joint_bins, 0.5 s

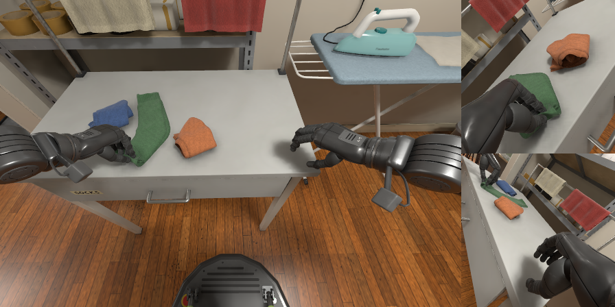R joints 125 84 -126 139 -117 23 -156, 408 -184 879, 28 27 -92, 65 65 39, 40, tips 15 19 125, 21 74 125, 4 75 125, -13 75 122, -27 77 109. L joints 126 87 -125 134 60 -43 37, 429 278 846, 15 -6 -99, -91 38 -16, 0, tips 15 -37 126, 22 -52 126, 3 -53 126, -13 -47 122, -27 -49 109. Torso joints 183. Base. Head 0 46. Camera 151 0 1253, 57 0 -82, 0 -100 0

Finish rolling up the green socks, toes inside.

128 128 128 128 128 128 128 107 128 128 128 128 128 128 128 128 128 128 128 128 128 128 128 134 106 136 116 163 99 121 0 128 128 128 128 128 128 128 128 128 128 128 128 128 128 128 128 128 128 128 128 128
